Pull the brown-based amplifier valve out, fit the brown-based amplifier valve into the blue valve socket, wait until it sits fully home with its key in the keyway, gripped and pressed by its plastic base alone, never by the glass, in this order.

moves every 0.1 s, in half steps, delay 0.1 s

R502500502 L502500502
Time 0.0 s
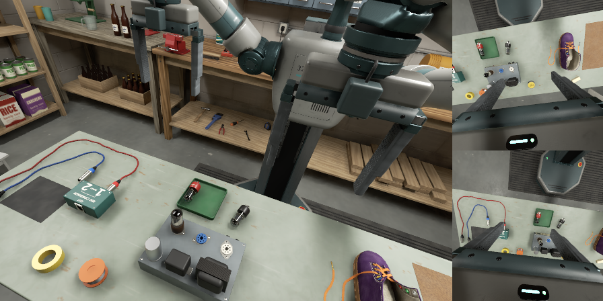C539 R469560379500600500594500465128e450490463 L540563313500600500594500465128e619525327

hold
R503500504500502500500
R502500510500504498500 L504502501
R501500514501508494500
R498500521500512492500e493506516
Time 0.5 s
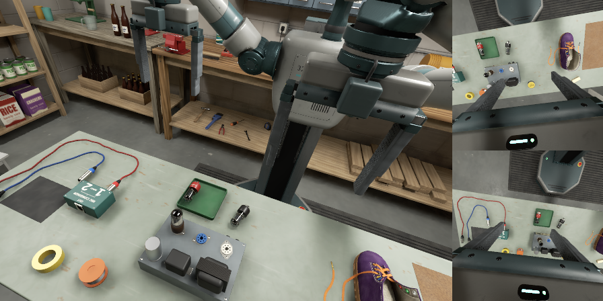C539 R469560380501600500593499464128e450491464 L540562313500600500594500465128e619525327

R497500525501516487500e492508522
R498500531501520485500e492510528
R498500537502522481500e489514535
R500498541502524479500e488518539
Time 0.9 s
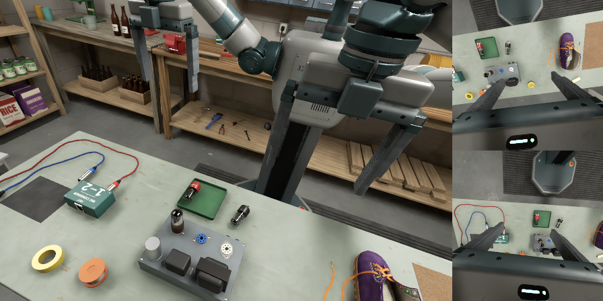C539 R468560384508600500589492455128e448493469 L540563313500600500594500465128e619525327

R501498543503528475500e487522544
R503498546505530473500e483526548
R506498548506532468500e482532551
R508498547505534464500e480538553
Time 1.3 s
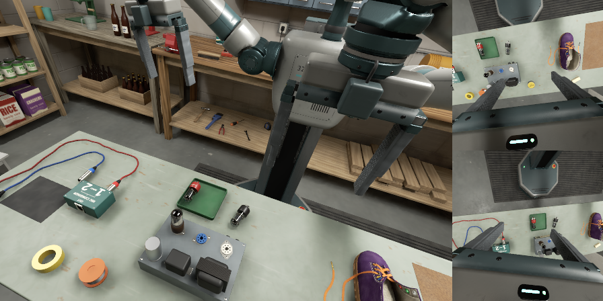C539 R468560391523597499578480440128e445497479 L540563313500600500594500465128e619525327

R512496549506534460500e479544555
R516494548507534456500e479548557
R520492545508534451500e477556556
R523490542509534447500e476564554
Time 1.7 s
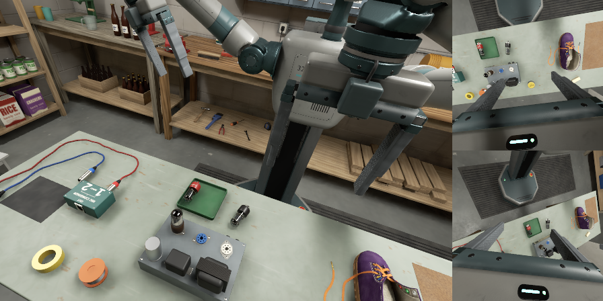C539 R470559399546589494557466425128e441507490 L540563313500600500594500465128e619525327

R525486540511532445500e476572550
R526482537512528440500e475580546
R527476533511524436500e476584540
R526472527513520434500e476586532
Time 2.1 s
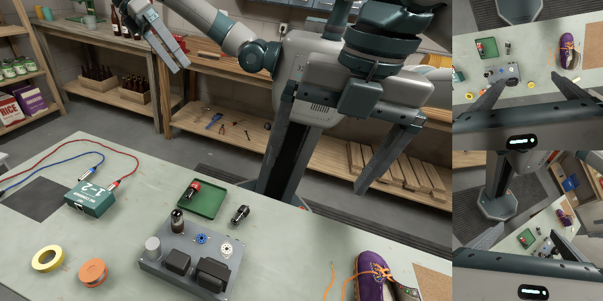C539 R473556406571569487528456415128e437521499 L540563313500600500594500465128e619525327

R525466523516516431500
R523462520518512429500
R520458516519506427500e474606503
R515454513519500425500e474612491
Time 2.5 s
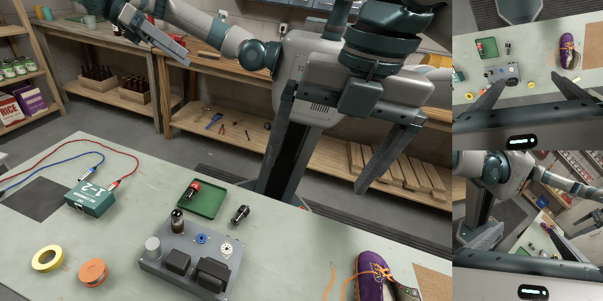C539 R477551409590541484504457410128e434532503 L540563313500600500594500465128e619525327

R510452510521492424500e473618479
R505452505519486427500e473618467
R500458500517480433500
R498470492511478445500e478608445
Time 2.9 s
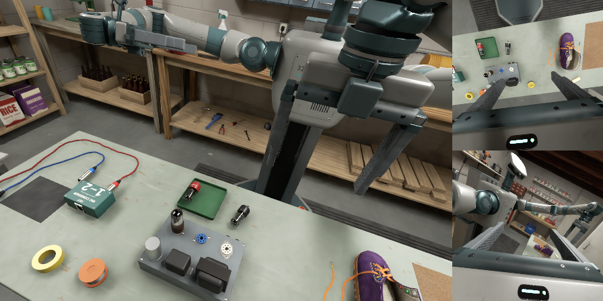C539 R478543410599500488488470405128e430550501 L540562313500600500594500465128e619525327

R501486485504480458500e483590440
R510504480493484475500e485568438
R517520476483488489500e489554437
R526532470478492501500e490546431
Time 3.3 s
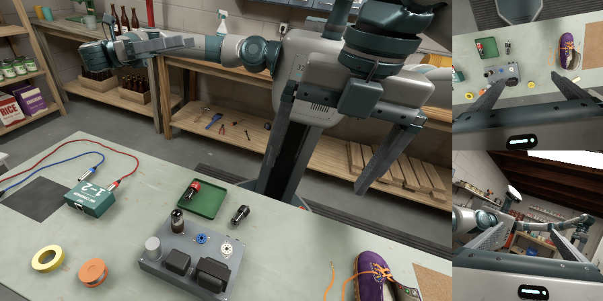C539 R478540408596472500493475403128e427567490 L540563313500600500594500465128e619525327

R533542462475492509500e490536424
R540556455475492517500e492528422
R548572445475492528500e493524409
R554590436473492536500e496520401
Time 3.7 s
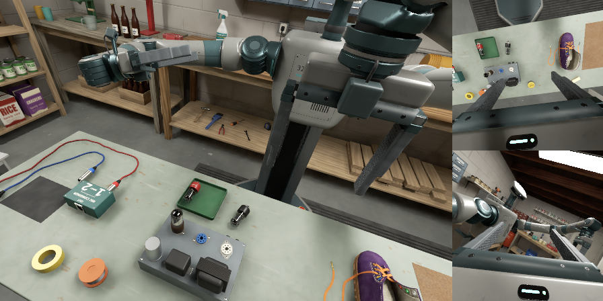C539 R482546402597476508498463407128e426572481 L540563313500600500594500465128e619525327

R556604425472490545500e499514388
R555610419472490551500e503504385
R550610416472488553500e507492384
R546606415471488555500e511482383
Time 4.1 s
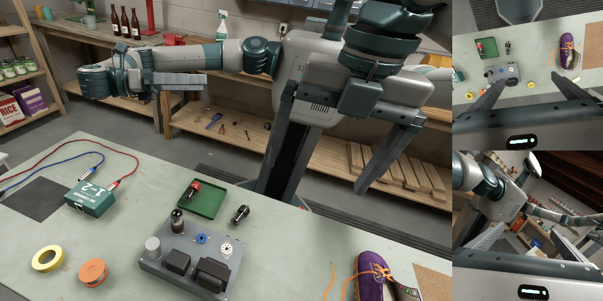C539 R492565388598505517517449416128e426574458 L540563313500600500594500465128e619525327

R537600415471486557500e515472385
R527590415471486557500e518462390
R517582415471486559500e522456397
R509572416471486557500e524446401
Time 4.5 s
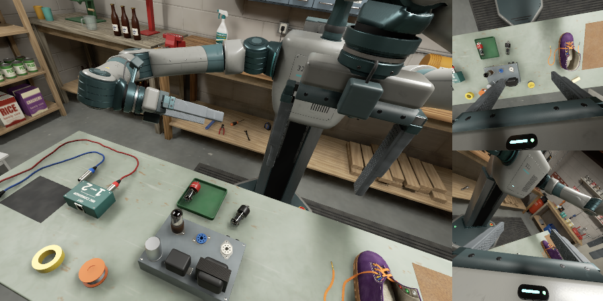C539 R497582373589539522542445428128e428569440 L540563313500600500594500465128e619525327

R501560418471486557500e528442406
R492550420473486557500e531440414
R484538422475486556500e534438417
R478530423475486554500e534436428
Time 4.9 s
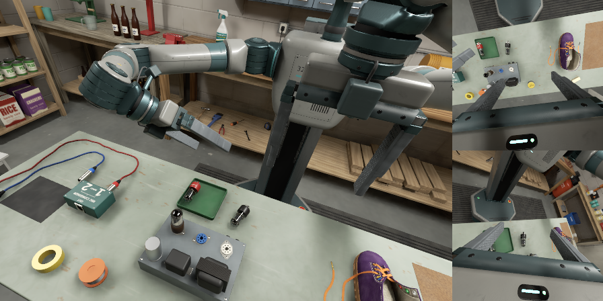C539 R497592358569569520565453441128e433560425 L540562313500600500594500465128e619525327

R474520426476486552500e535438433
R471508428478488550500e536436439
R468500433479488547500e535438450
R467492437481488545500e535440454
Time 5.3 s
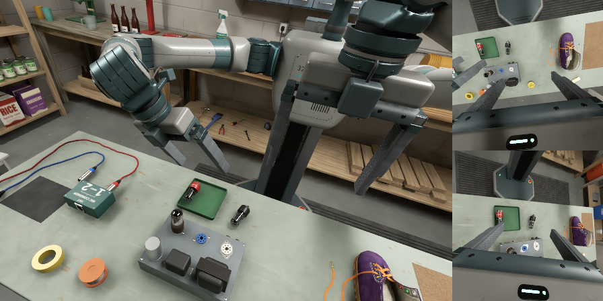C539 R492595345544589515582468452128e438549415 L540563313500600500594500465128e619525327

R468486443482490542500e536444456
R469484449483492538500e532450465
R470480455485492534500e529454472
R473478461488492531500e528458476
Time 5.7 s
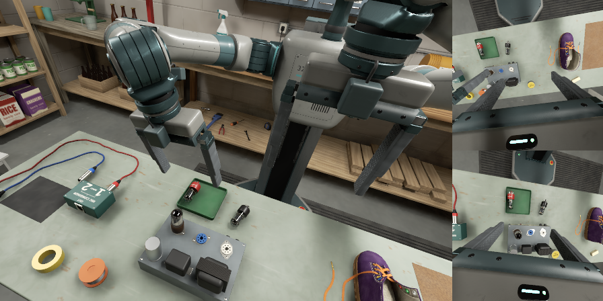C539 R486593335520598508590484460128e443540409 L540563313500600500594500465128e619525327

R477480466489494527500e526464476
R482480471490496522500
R485484479492496518500
R490486484495498513500
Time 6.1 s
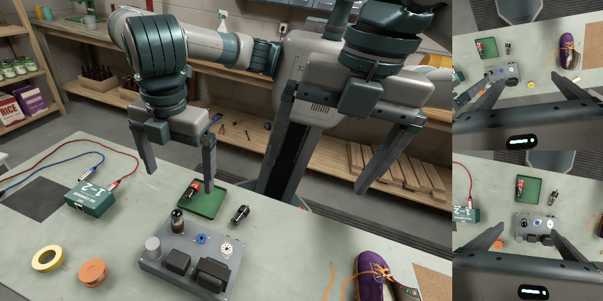C539 R482590330507600503593495463128e446536407 L540563313500600500594500465128e619525327

R494492491496498509500
hold
hold
hold
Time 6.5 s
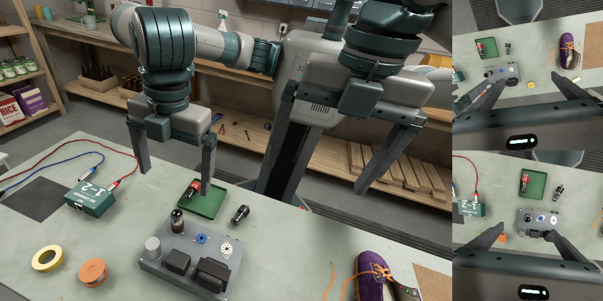C539 R480588328500600500594500465128e448534406 L540563313500600500594500465128e619525327

hold
hold
R505500503
hold
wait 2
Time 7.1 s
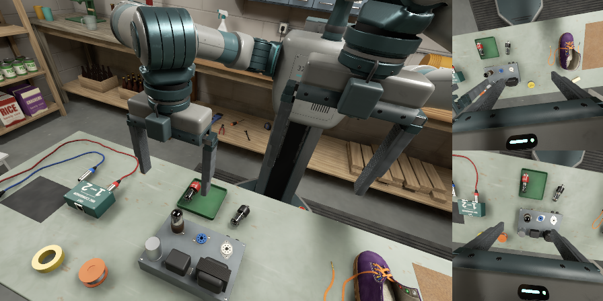C539 R480588328500600500594500465128e447534406 L540563313500600500594500465128e619525327

R502512502500500500460
R502526502500500500460
R502550502500500500460
R502568502500500500462
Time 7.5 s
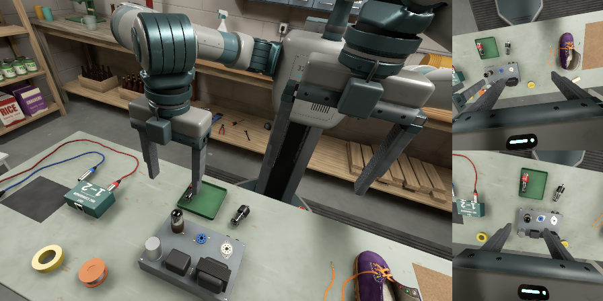C539 R480592328500600500594500465068e447536406 L540563313500600500594500465128e619525327

R502582502
R502588500e496538493
R502592500
R502592500
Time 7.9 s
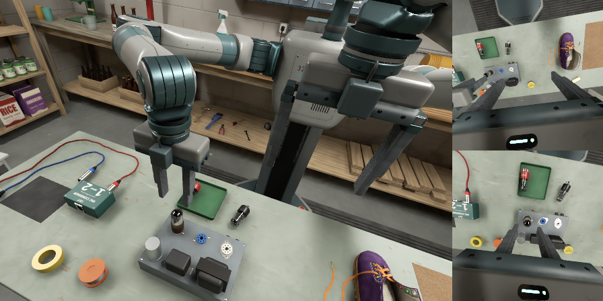C539 R480606328500600500594500465050e445542406 L540563313500600500594500465128e619525327

R502590502
R504586501
R502580502
R503572504
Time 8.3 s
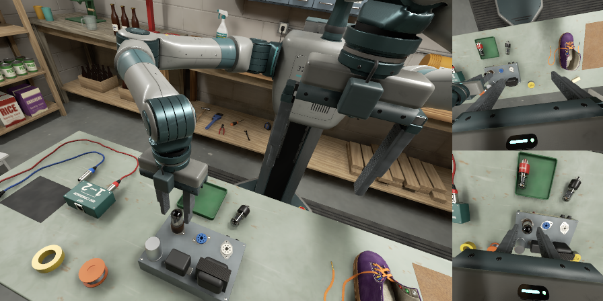C539 R480621327500600500594500465050e445550405 L540563313500600500594500465128e619525327

R502558502
R502544502
R502530502
R502520502
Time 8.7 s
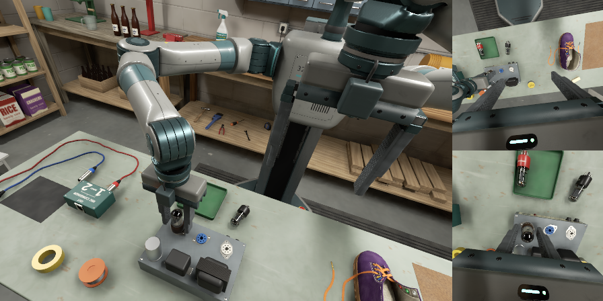C539 R480630328500600500594500465050e444555405 L540563313500600500594500465128e619525327

hold
R502506502
hold
hold
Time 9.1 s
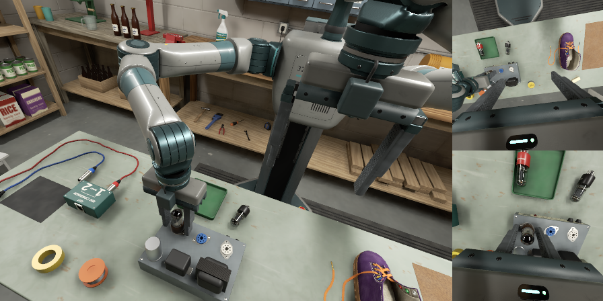C539 R480631328500600500594500465050e444555405 L540563313500600500594500465128e619525327

hold
R502502502500500502488
R503502504500500502460
R503502504500500500460
R503500504500500500490
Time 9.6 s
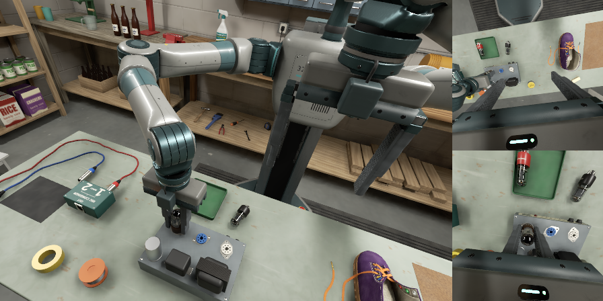C539 R480631328500600500594500465032e444555405 L540563313500600500594500465128e619525327

R503500504500500500490
R503500504500500500490
R502496502
R502490502
R502486502
R502482502
R502480502
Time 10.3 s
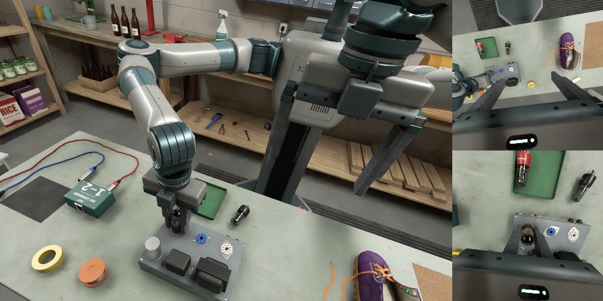C539 R480631328500600500594500465032e444555405 L540563312500600500594500465128e619525327

R503476504
hold
R503476504e505482495
hold
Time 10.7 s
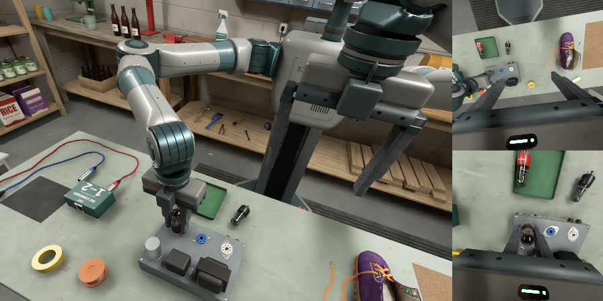C539 R480631328500600500594500465032e444555405 L540563312500600500594500465128e619525327

R502480502
hold
hold
hold
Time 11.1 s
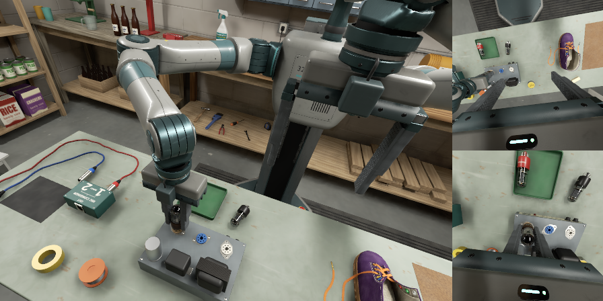C539 R480627328500600499594500465032e444553405 L540562313500600500594500465128e619525327

R502504502
R503498504
R505492503
R502486502
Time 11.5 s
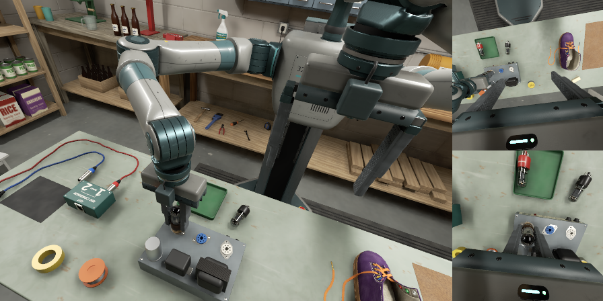C539 R480628328500600500594500465032e444553405 L540563313500600500594500465128e619525327

R502480502
R504482499500512500500
R510486498500534500500
R518492496500560500500
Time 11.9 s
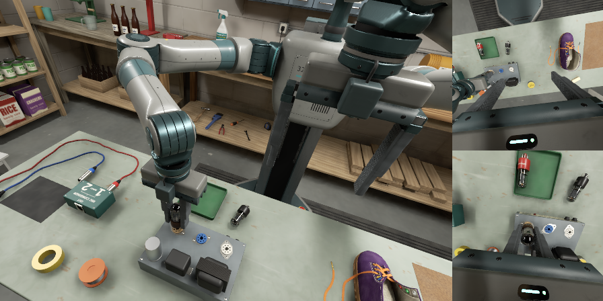C539 R480625328500600500592500461032e445551405 L540563313500600500594500465128e619525327

R527494492500582500500
R535494491500598500500
R540496488500610500500e524486470
R544498487500620500500
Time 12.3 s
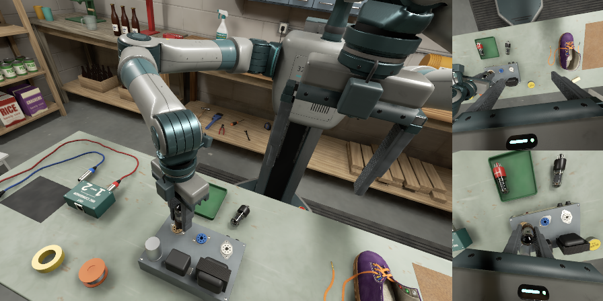C539 R484624326500600500563500423032e447550402 L540563313500600500594500465128e619525327

R546500486500626500500
R544502487500628500500
R540504488500628500500
R534504489500624500500
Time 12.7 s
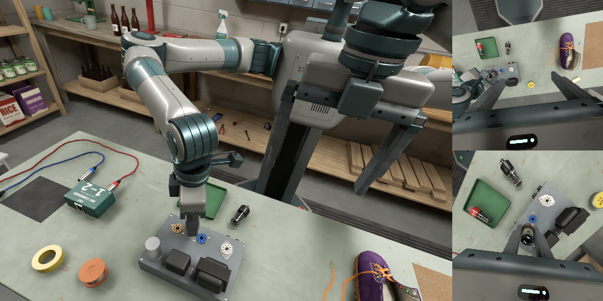C539 R491624323500600500494500400032e451549397 L540563313500600500594500465128e619525327

R527504492498616500500
R518502496498604502500e515488485
R510502500500592502500
R504502501500574500500
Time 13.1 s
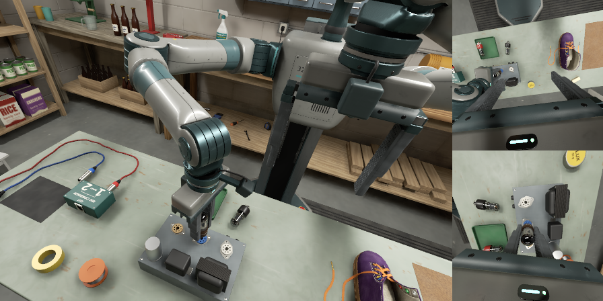C539 R495624322500600500433500426032e453547395 L540563313500600500594500465128e619525327

R502508502500554500500
R500510502500532500500
R502510502500516500500
hold
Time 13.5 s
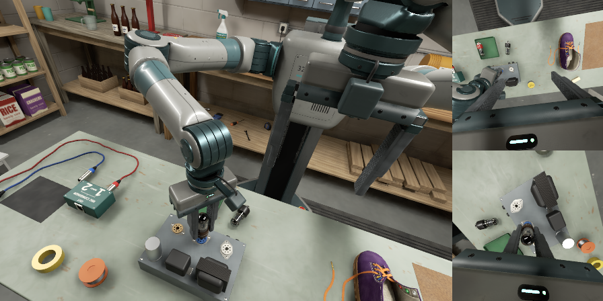C539 R496625322500600500414500449032e453548395 L540563313500600500594500465128e619525327

R502502502
hold
hold
R500506502
R502510502
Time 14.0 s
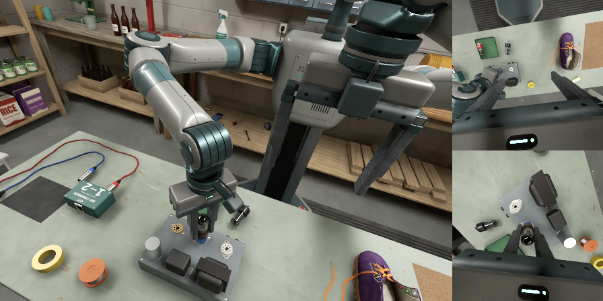C539 R496626322500600500413500450032e453548395 L540563313500600500594500465128e619525327

R502512502
R502510502
R502510502
R502512502
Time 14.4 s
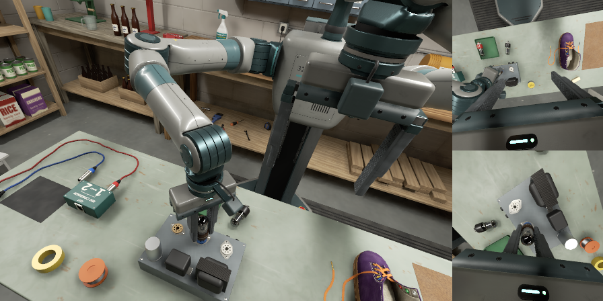C539 R496628322500600500413500450032e453549395 L540563313500600500594500465128e619525327

R502512502
R500512502
R500510502
hold
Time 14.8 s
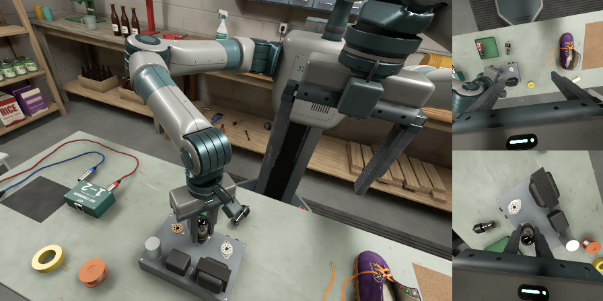C539 R496629322500600500413500451032e453550395 L540562313500600500594500465128e619525327

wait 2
R500512502
R500518502
R500524502
R500528502
